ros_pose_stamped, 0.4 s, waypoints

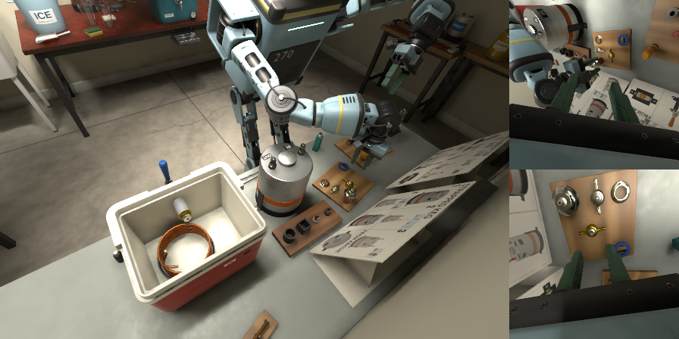R 582 -43 896, 1 0 -100, -97 -25 -1, 34. L 476 121 1097, 17 -63 -76, 27 77 -58, 48. Base. Camera 847 -720 1542, -51 40 -76, 56 83 6
right_pose: {position: {x: 0.5818, y: -0.0428, z: 0.8964}, orientation: {x: -0.789, y: 0.614, z: -0.001, w: 0.004}}
right_gripper: {position: 0.0339}
left_pose: {position: {x: 0.4759, y: 0.1210, z: 1.0974}, orientation: {x: 0.099, y: 0.932, z: -0.326, w: 0.124}}
left_gripper: {position: 0.0477}
base: {forward: 0.0000, left: 0.0000, turn_left: 0.000}

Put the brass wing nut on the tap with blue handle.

right_pose: {position: {x: 0.5878, y: -0.0434, z: 0.8648}, orientation: {x: -0.775, y: 0.632, z: -0.003, w: -0.001}}
left_pose: {position: {x: 0.4755, y: 0.0997, z: 1.0957}, orientation: {x: -0.167, y: 0.919, z: -0.356, w: -0.005}}
base: {forward: 0.0000, left: 0.0001, turn_left: 0.000}
